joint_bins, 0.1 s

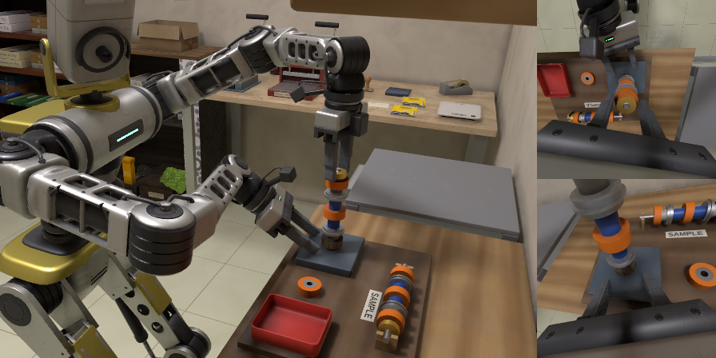R joints 85 15 -96 111 -149 83 91, 485 42 45, 77 16 -62, 21 -98 0, 54. L joints 120 8 -109 57 -58 95 -153, 521 49 198, 0 0 -100, 32 95 0, 42. Torso joints 337. Base. Camera 648 -786 554, -27 87 -41, 95 31 2

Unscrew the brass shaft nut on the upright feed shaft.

128 128 128 128 128 128 128 125 128 128 128 128 128 128 128 4 128 128 128 128
